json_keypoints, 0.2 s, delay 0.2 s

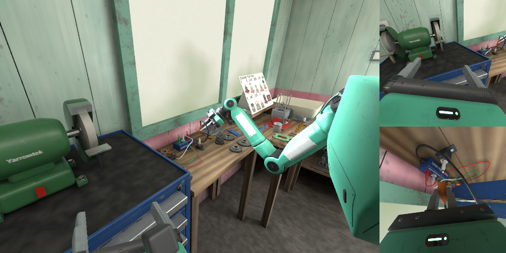R 660 -356 131, 64 38 -67, -67 70 -24, 20. L 512 347 283, 86 -51 -7, -50 -79 -34, 110. Base. Camera 320 482 539, 41 -82 -40, -89 -45 1
{"right": {"points": [583.6, -401.7, 211.6, 673.4, -369.8, 136.0, 646.7, -342.0, 126.4]}, "left": {"points": [409.5, 408.0, 291.4, 479.5, 295.0, 260.6, 545.0, 398.2, 304.9]}, "base": [0.0, 0.0, 0.000]}

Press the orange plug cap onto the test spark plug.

{"right": {"points": [582.0, -401.8, 192.2, 670.6, -364.7, 119.5, 660.0, -347.7, 118.2]}, "left": {"points": [409.5, 408.2, 291.0, 479.5, 295.2, 260.3, 545.0, 398.4, 304.7]}, "base": [0.0, 0.1, 0.000]}
